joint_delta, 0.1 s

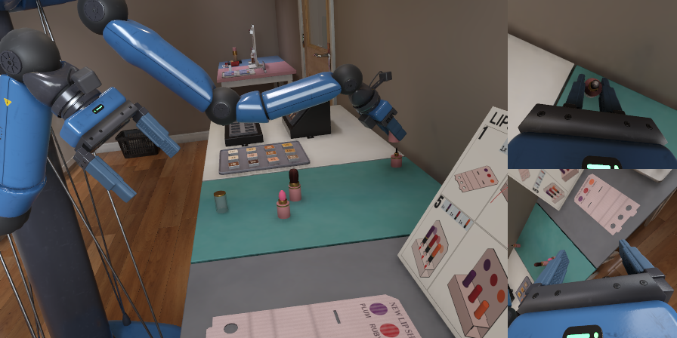R joints -19 22 128 10 -112 -158, 537 -21 247, 51 35 -79, 15 -94 -31, 94. L joints 40 39 65 -15 -65 -157, 593 711 98, 32 58 -75, 87 -48 0, 29. Torso joints 645. Base. Camera 1041 -316 447, -65 67 -36, 74 66 -11

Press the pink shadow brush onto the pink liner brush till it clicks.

R500500501500500500500 L501508453496539510471 B500500500
